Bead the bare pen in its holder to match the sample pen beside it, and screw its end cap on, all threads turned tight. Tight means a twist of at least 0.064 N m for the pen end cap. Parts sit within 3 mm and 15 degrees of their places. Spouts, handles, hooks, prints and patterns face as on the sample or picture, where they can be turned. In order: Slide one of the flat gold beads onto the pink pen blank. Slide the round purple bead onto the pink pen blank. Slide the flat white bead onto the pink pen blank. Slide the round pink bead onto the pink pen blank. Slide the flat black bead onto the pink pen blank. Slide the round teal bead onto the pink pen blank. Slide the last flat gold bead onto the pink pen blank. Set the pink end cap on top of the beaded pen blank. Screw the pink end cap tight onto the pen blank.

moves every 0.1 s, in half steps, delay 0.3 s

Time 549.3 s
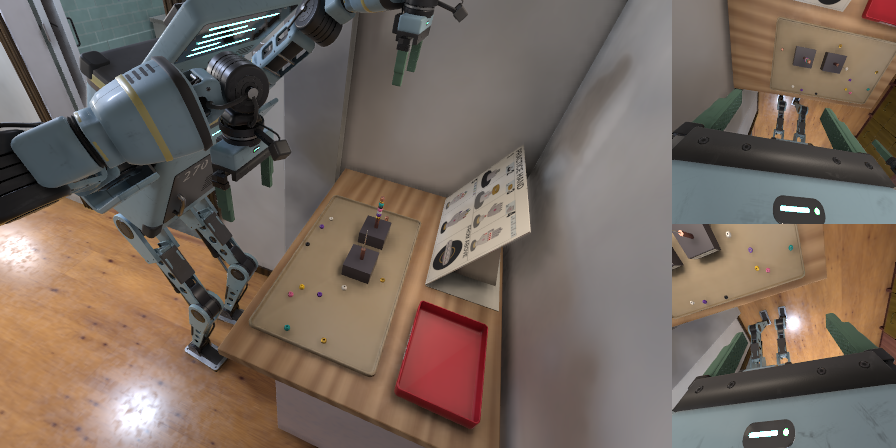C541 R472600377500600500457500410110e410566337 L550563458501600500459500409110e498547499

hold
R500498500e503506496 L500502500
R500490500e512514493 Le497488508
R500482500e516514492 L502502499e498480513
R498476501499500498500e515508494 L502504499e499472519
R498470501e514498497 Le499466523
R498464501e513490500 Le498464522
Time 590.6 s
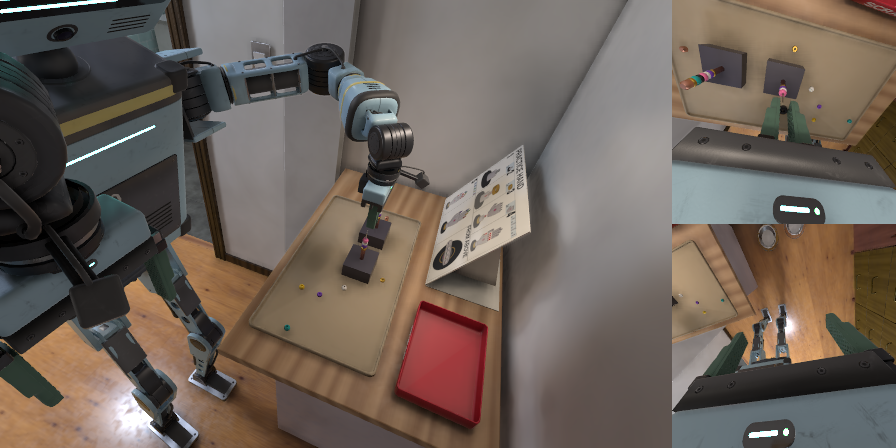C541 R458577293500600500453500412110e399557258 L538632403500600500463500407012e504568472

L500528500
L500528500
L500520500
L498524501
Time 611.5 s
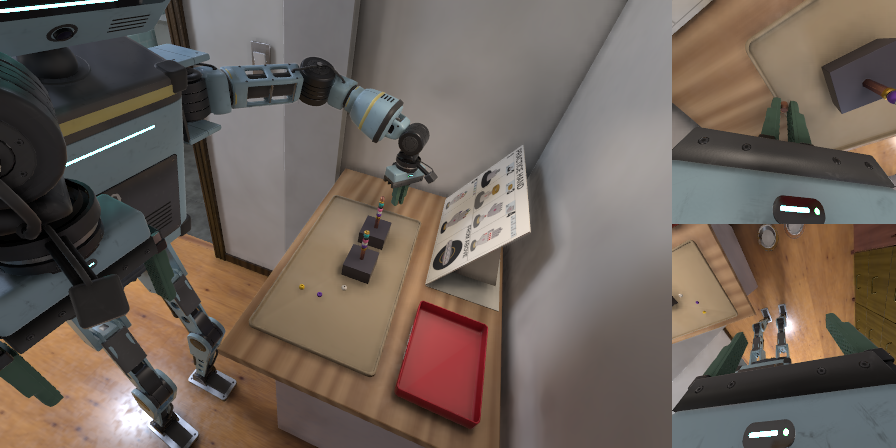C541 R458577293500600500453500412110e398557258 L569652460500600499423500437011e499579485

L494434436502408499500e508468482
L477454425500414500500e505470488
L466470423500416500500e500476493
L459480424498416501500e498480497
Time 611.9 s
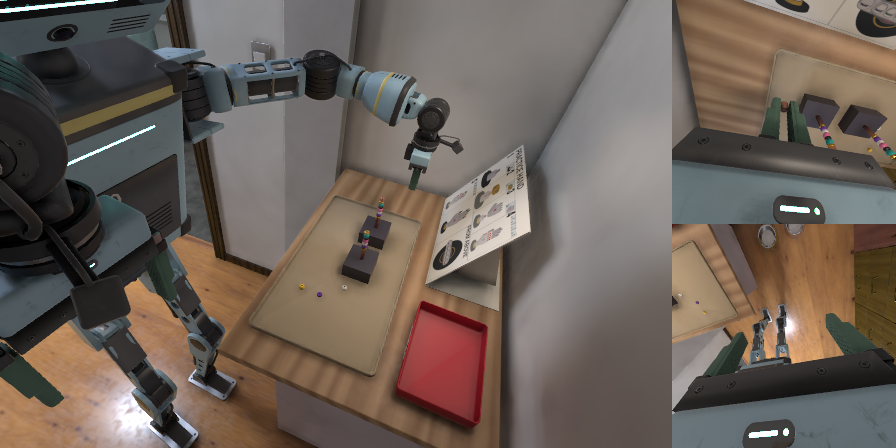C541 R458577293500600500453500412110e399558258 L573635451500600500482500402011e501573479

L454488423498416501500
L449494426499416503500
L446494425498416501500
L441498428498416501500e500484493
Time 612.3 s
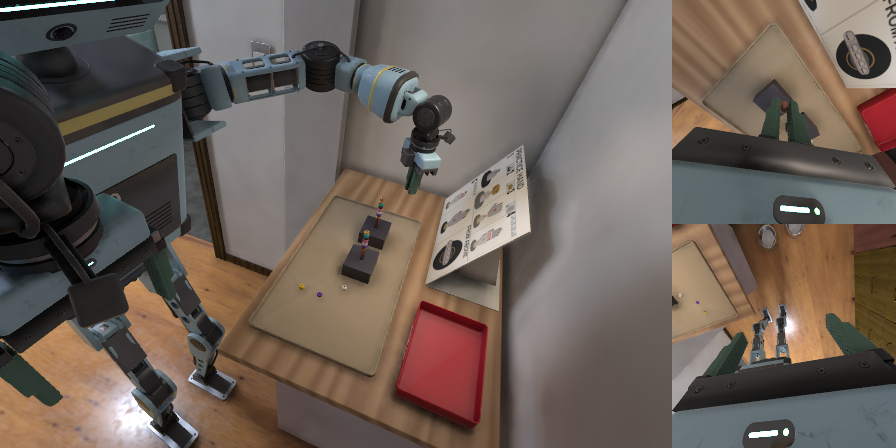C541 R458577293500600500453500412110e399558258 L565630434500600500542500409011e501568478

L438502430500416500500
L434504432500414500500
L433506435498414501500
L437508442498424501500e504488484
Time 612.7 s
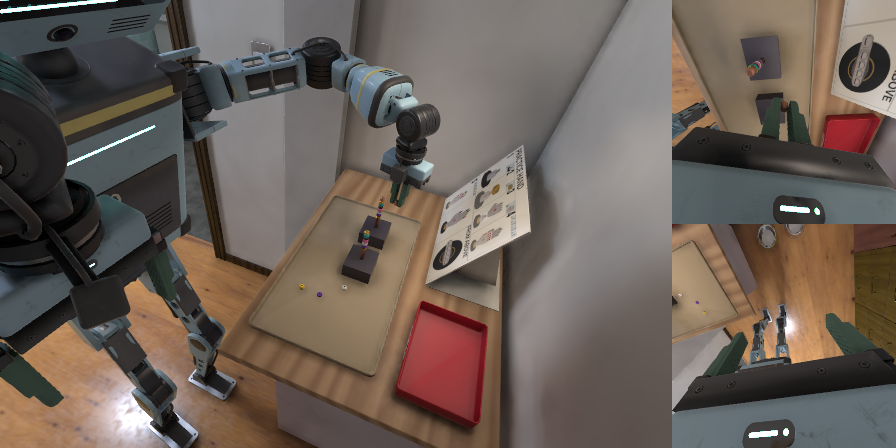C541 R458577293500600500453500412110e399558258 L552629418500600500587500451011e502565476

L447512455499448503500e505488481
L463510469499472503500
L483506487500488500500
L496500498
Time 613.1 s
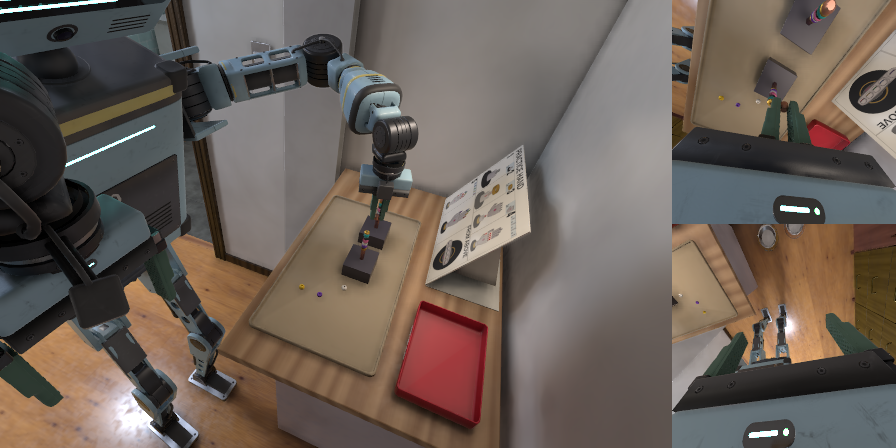C541 R458577293500600500453500412110e398557258 L539631406500600500600500501011e503563473

hold
hold
hold
L500514500
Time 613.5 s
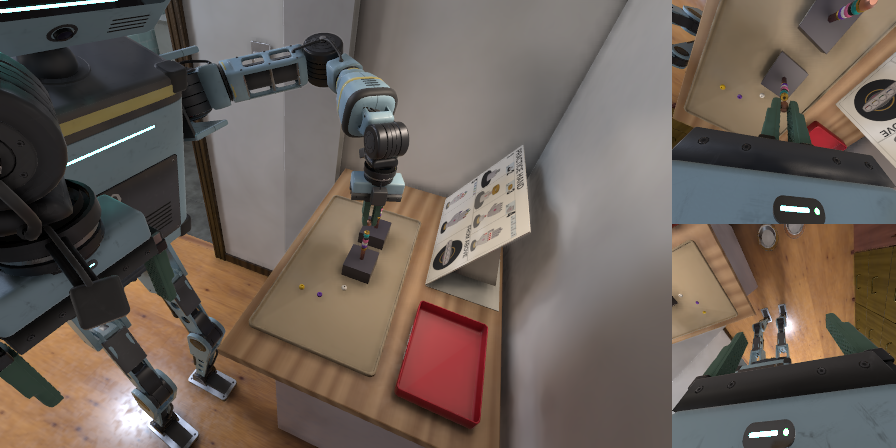C541 R458577293500600500453500412110e399557258 L537632404500600500600500506011e503563472

L500526500
L500526500
L500518500
L500512500
L500510500
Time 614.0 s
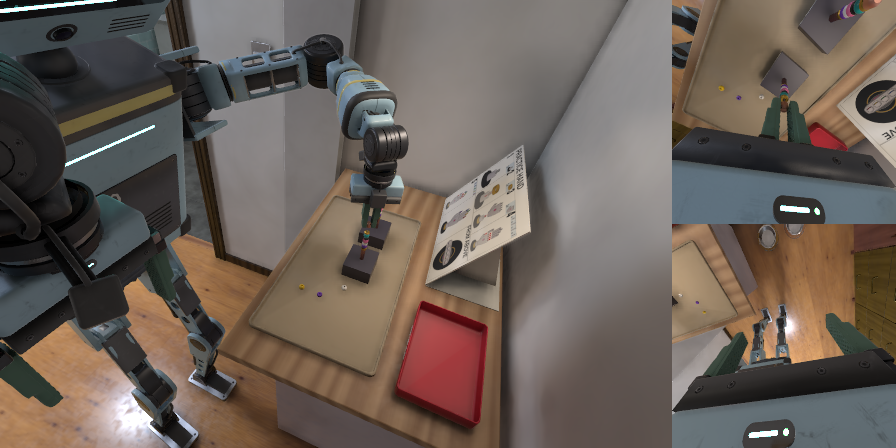C541 R458577293500600500453500412110e398558258 L537635404500600500600500506011e503565472

hold
hold
hold
L500504500498548501500
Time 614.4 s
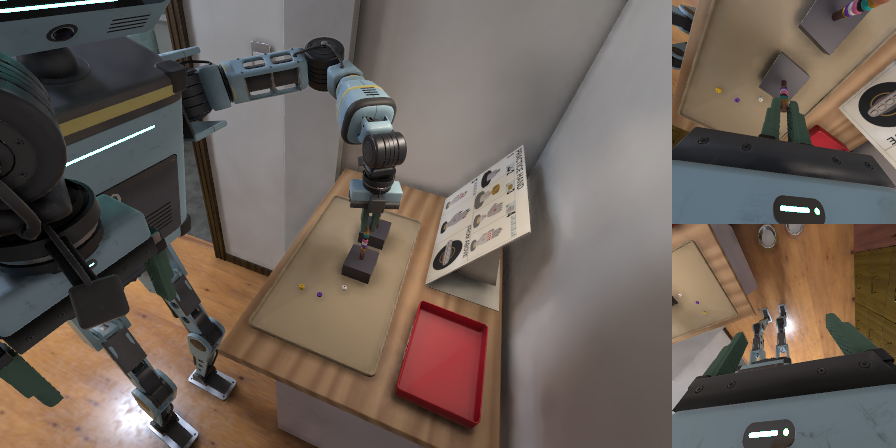C541 R458577293500600500453500412110e398557258 L537637404501600500600499506011e503565472

L500504500500598500500e501506502
L501504502500618500500
L500504500500620500500
L500504500500622500500e500504500
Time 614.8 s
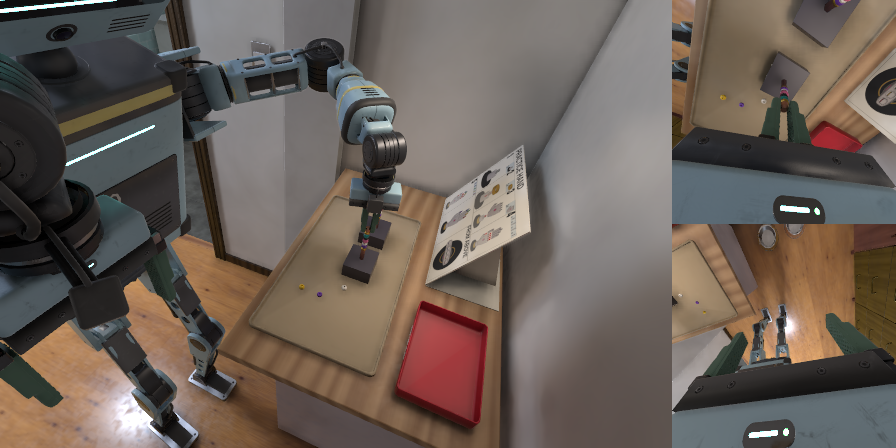C541 R458577293500600500453500412110e399558258 L537637404500600500596500472011e504566472

L500504500500622500500
L502504499500622500500
L500504500500620500500e502506499
L500504500500620500500
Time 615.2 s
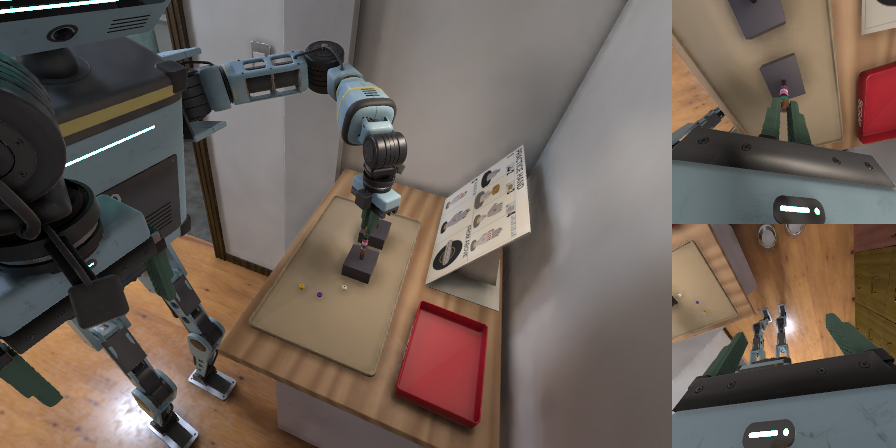C541 R458577293501600500453500412110e398557258 L537637404500600500539500408011e504567472

L500504500499620498500
L500504500499618498500e500504500
L500504500502620499500
L500504500502620499500
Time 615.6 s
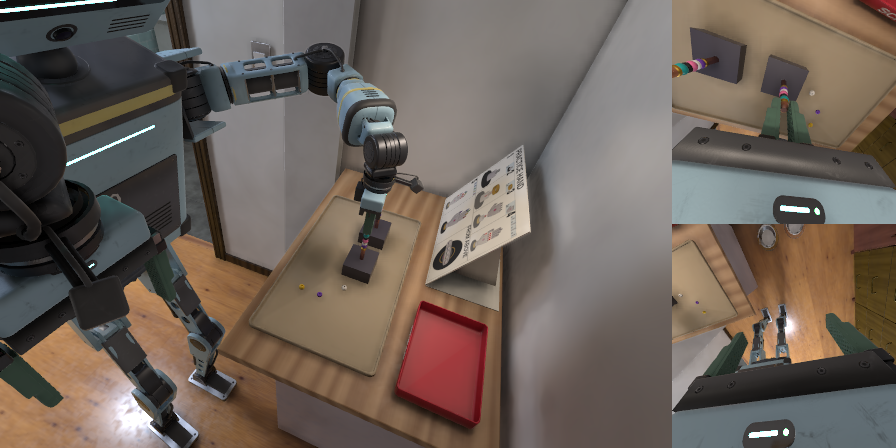C541 R458577293500600500453500412110e399558258 L537637404500600500454500411011e504569472

L500504500500620500500e501506502
L500504500500620500500
L500504500499618498500
L500504500499620498500e499502503
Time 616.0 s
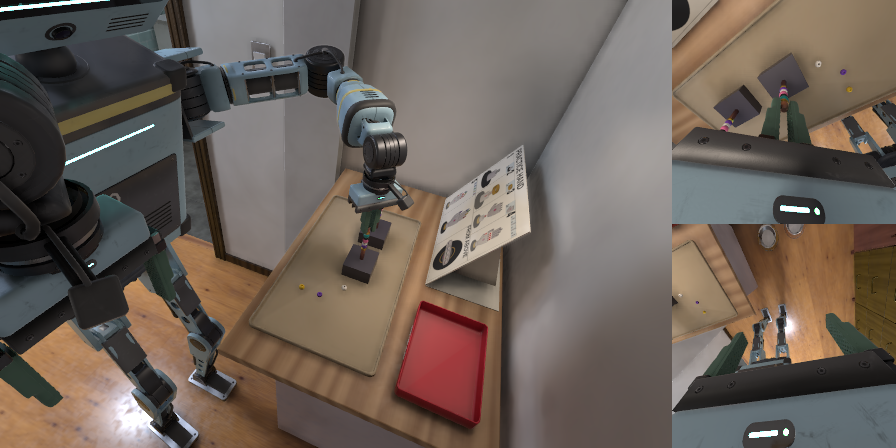C541 R458577292500600500453500412110e398557258 L537637404500600500402500480011e504570472

L500504500500620500500
L500504500500620500500
L499504503499618498500e499504503
L499504503499620498500
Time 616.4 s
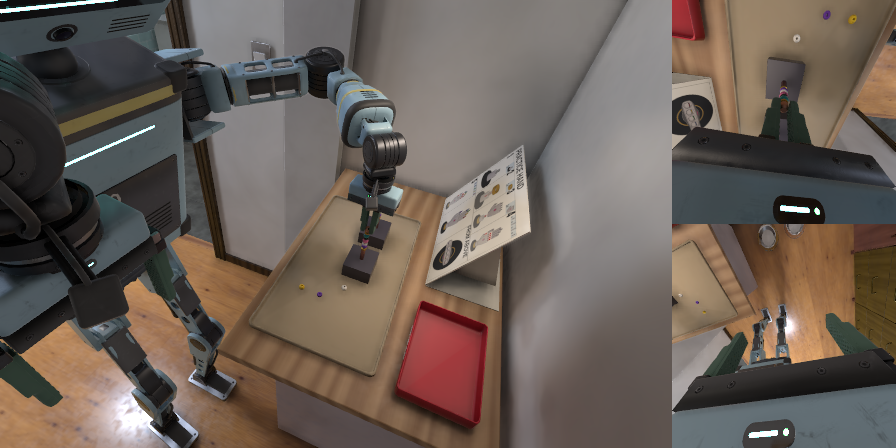C541 R458577293500600500453500412110e399558258 L537637404500600500422500563011e504571472

L501504502499620498500
L501504502500620500500e500504500
L501504502500618500500
L500504500499620498500
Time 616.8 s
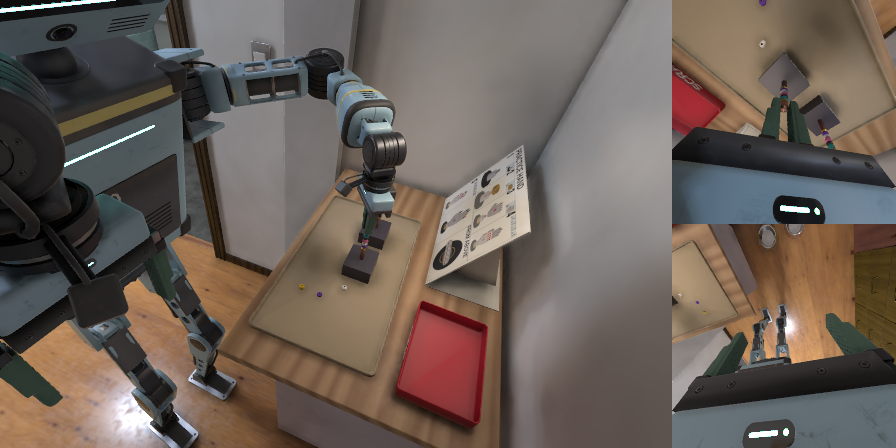C541 R458577293500600500453500412110e398557258 L537637404500600500500500600011e504572473

L500504500499604498510e501502502
L500502500500524500500
L500500500500436500500
L500496500500390500500e499494498
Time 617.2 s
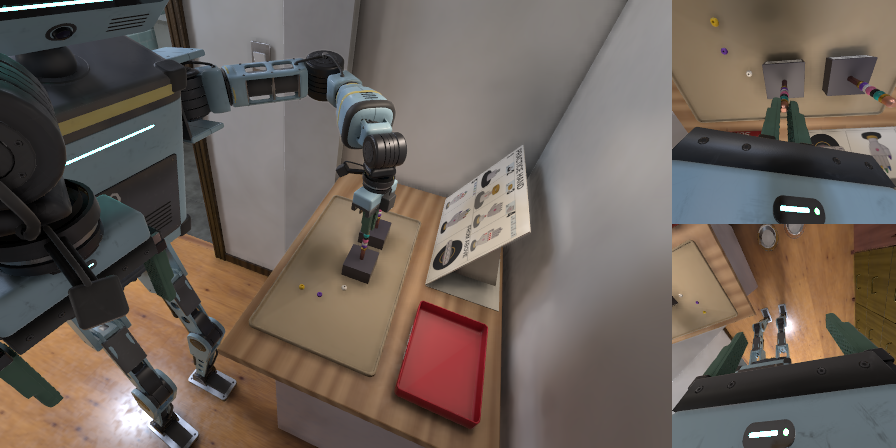C541 R458577293500600500453500412110e399558258 L537638404500600500574500567020e504572473

L500500500501380502500
L502498499500380500500
L500502500500380500500e500494500
L500500500500378500500
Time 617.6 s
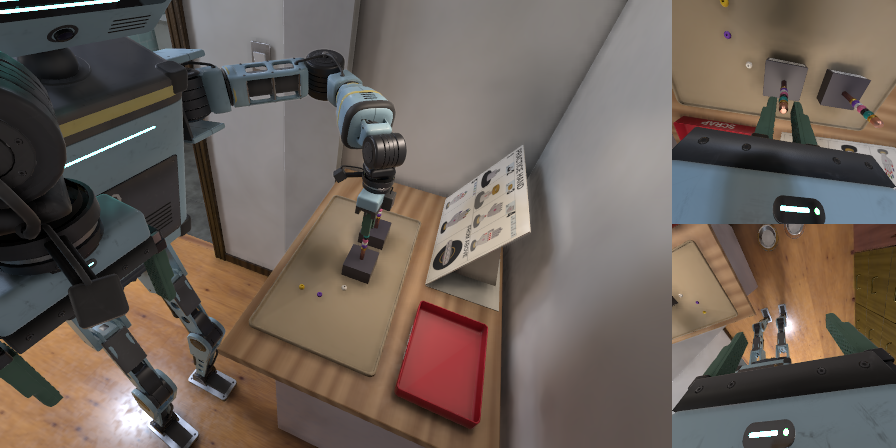C541 R458577293500600500453500412110e399558258 L537638404500600500530500595021e504572473

L500498500501380502500
L500498500499380503500e499494498
L500500500500378500500
L500500500500380500500
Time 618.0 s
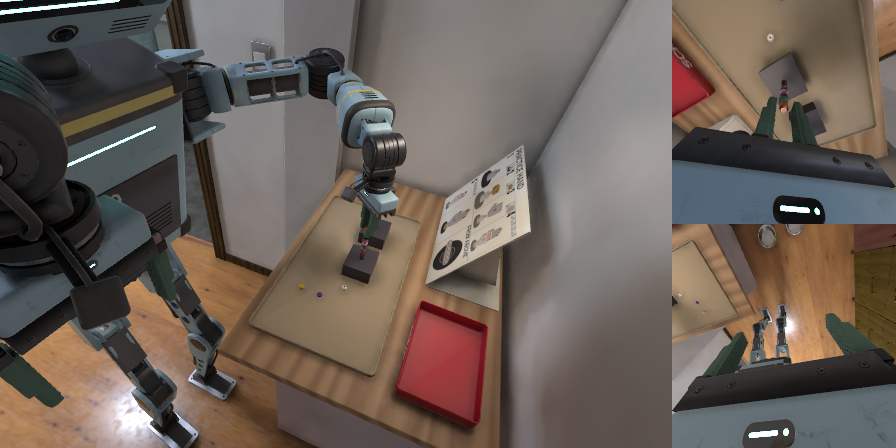C541 R458577293500600500453500412110e399558258 L537637404500600500436500577021e504571473

L500504500501378502500e501496497
L500500500501378502500
L500498500500380500500
L500500500500380500500e500494500
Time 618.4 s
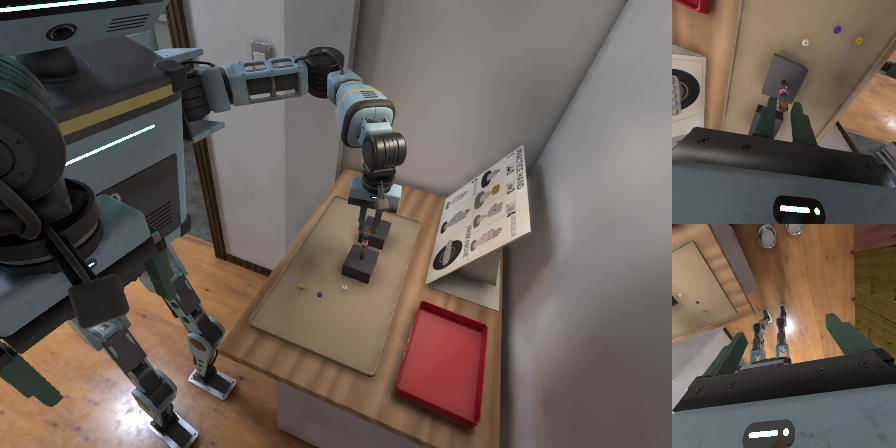C541 R458577293500600500453500412110e398557258 L537638404500600500400500498021e504570473

L500502500500378500500
L500500500500380500500e499492498
L500500500499380503500
L500500500499380503500e499492498
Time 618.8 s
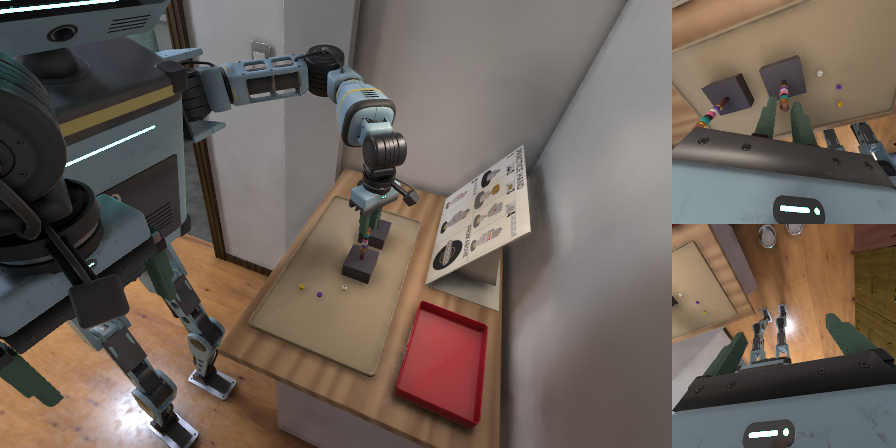C541 R458577293500600500453500412110e399558258 L537638404500600500439500421021e504569472

L500504500501380502500
L502498499500380500500
L499498498500378500500e499492498
L498500501500380500500
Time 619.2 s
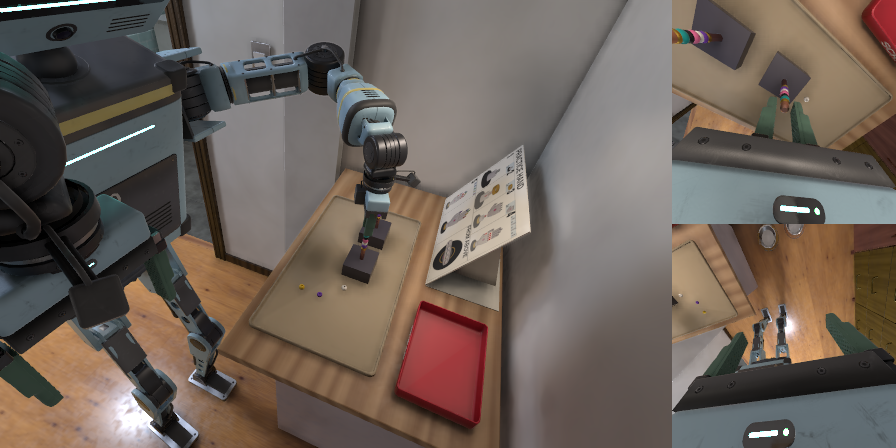C541 R458577293500600500453500412110e399558258 L537638404499600500523500403021e504568472

L500500500500380500500
L501502502501380502500e499490498
L500500500501388502486
L500498500500470500500
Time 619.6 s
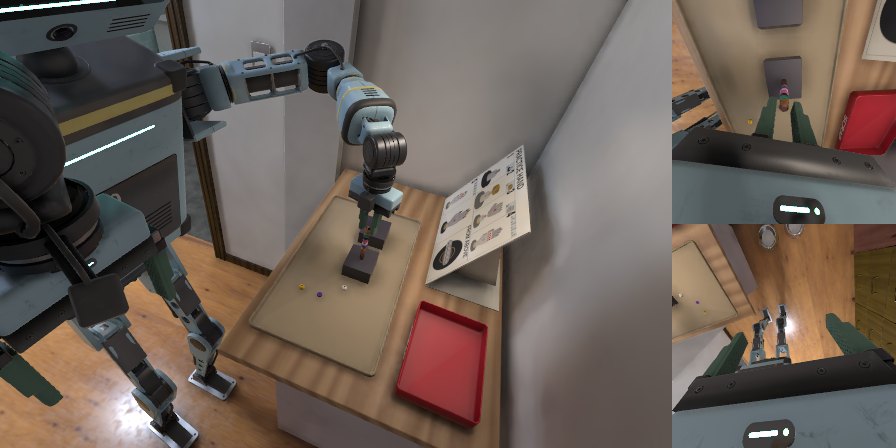C541 R458577293500600500453500412110e398557258 L537637404500600500590500456021e504567472

L500500500500560500500
L500502500499610498500e499502503
L500502500499620498500
L500500500500620500500
